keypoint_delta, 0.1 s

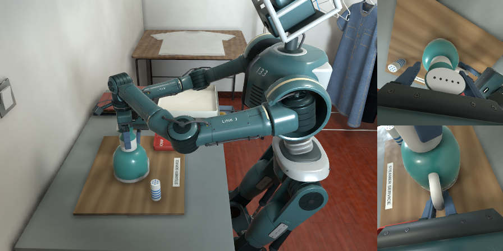R -215 736 1047, 0 79 -62, -100 0 0, 18. L -218 627 954, 1 100 0, -23 0 97, 90. Base. Camera 794, 0 52 86, 100 0 0

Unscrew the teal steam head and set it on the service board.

R500500500482500500518500500 L502499501539500501457500498 B500500500
